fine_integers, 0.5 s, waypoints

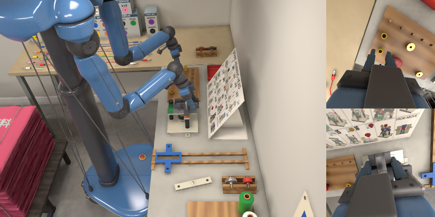R 443 26 134, 34 0 -94, 0 -100 0, 60. L 354 450 77, 16 5 -99, 26 -96 0, 32. Base. Camera 453 -1087 1175, -10 71 -69, 99 6 -9
44291,2623,13407,-30942,-5,-5369,5995,35383,44952,7665,-30778,-4121,-2635,3153,0,0,0

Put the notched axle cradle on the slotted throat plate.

44202,2639,13279,-30942,-9,-5369,7493,35359,44958,7662,-30780,-4121,-2639,3153,17,-2,0
